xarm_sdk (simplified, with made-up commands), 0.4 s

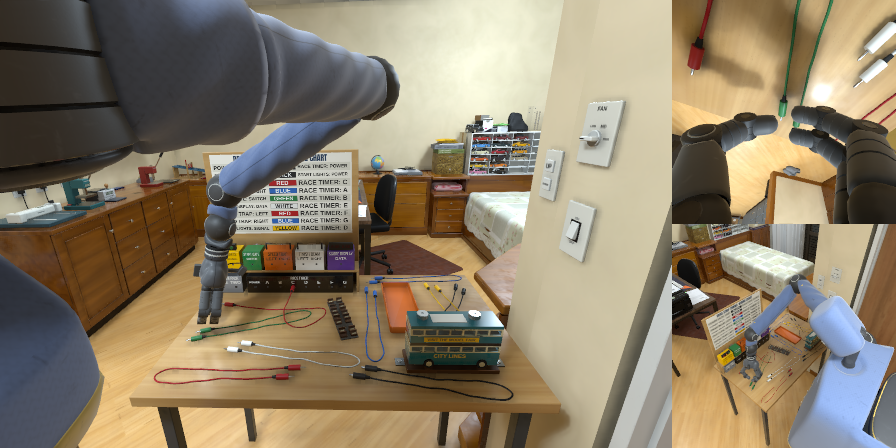R 634 -91 50, -9 24 -97, -95 -32 0, 14, tips 0 -19 159, 15 18 160, -15 17 160. Base. Camera -122 -425 556, 95 -4 -31, -5 -100 -2
arm.set_servo_cartesian([633.8, -90.9, 50.1, 179.8, 15.0, -71.2])
arm.set_gripper_position(78)
arm.move_thumb(0.0, -18.9, 159.0)
arm.move_index(15.2, 17.7, 160.1)
arm.move_middle(-15.2, 17.4, 160.1)
base.move(0.0, 0.0, 0.0)

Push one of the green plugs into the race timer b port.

arm.set_servo_cartesian([637.7, -99.3, 19.2, 179.7, 4.8, -71.7])
arm.set_gripper_position(76)
arm.move_thumb(0.0, -18.9, 159.1)
arm.move_index(15.2, 18.0, 160.3)
arm.move_middle(-15.2, 17.0, 160.3)
base.move(0.0, -0.1, -0.1)
